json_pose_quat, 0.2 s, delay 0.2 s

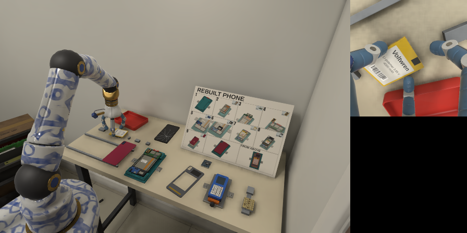R 552 70 847, 0 7 -100, 88 47 4, 65, tips 0 -40 147, 35 20 147, -35 21 147. Base. Camera -260 -488 1479, 83 24 -51, 28 -96 2
{"arm": {"position": [0.552, 0.070, 0.847], "rotation": [0.017, -0.514, -0.857, -0.032], "gripper": 0.065, "thumb": [0.000, -0.040, 0.147], "index": [0.035, 0.020, 0.147], "middle": [-0.035, 0.021, 0.147]}, "base": [0.000, 0.000, 0.000]}

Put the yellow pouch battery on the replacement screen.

{"arm": {"rotation": [0.016, -0.514, -0.857, -0.033], "gripper": 0.051, "thumb": [0.000, -0.033, 0.147], "index": [0.028, 0.016, 0.147], "middle": [-0.030, 0.017, 0.147]}}
